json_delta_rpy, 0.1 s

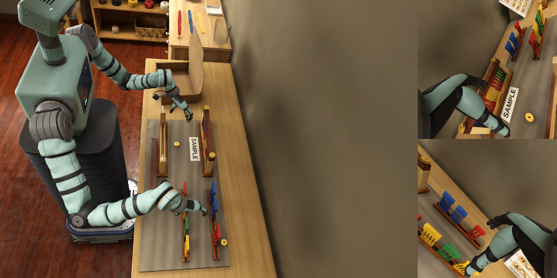R 467 -421 1061, 1 1 -100, 100 1 1, 81, tips 13 -10 103, 20 89 104, 5 90 105. L 444 75 1053, 0 0 -100, -87 50 0, 81, tips 13 10 103, 20 -89 104, 5 -90 105. Base. Camera 353 -841 2058, 17 60 -78, 99 -9 14

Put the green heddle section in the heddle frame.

{"right": {"position": {"x": 0.5, "y": 2.1, "z": -1.7}}}
